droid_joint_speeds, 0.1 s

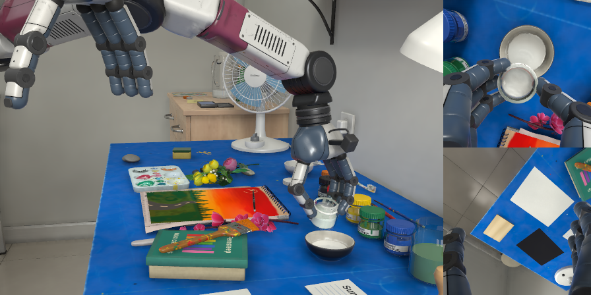R joints 148 -5 61 76 142 77 152, 535 82 311, 0 0 -100, 0 100 0, 126, tips 0 -75 145, 23 74 147, 0 74 147, -23 74 147. L joints 119 -2 -58 75 76 -60 -11, 653 504 83, 18 2 -98, -55 -83 -11, 37, tips 0 28 145, 23 -17 146, 0 -27 146, -23 -19 147. Torso joints 137. Camera 933 -246 351, -54 81 -21, 83 56 1

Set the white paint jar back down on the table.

[0.00, -0.01, 0.00, -0.01, 0.00, 0.00, 0.00, 0.00, 0.000, 0.000, 0.000, 0.000, 0.000, 0.000, 0.000, 0.000, 0.000, 0.000, 0.000, 0.000, 0.08, 0.11, 0.07, 0.03, 0.06, -0.05, -0.13, 0.83, 0.000, 0.000, 0.000, 0.000, 0.000, 0.000, 0.000, 0.000, 0.000, 0.000, 0.000, 0.000, 0.000]
